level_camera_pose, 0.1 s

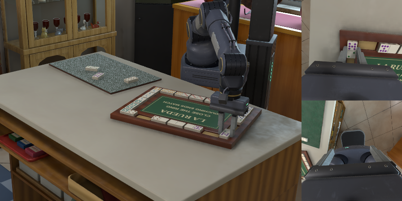R 65 397 2301, 0 100 0, 35 0 93, 110. L 258 681 1414, 0 100 0, -88 0 48, 27. Base. Camera 713, 1 38 92, 100 -3 0
R516599825500600500535500593110 L564670603500600500412500548027 B500500500

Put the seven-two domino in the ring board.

L564670603500600500412500548037
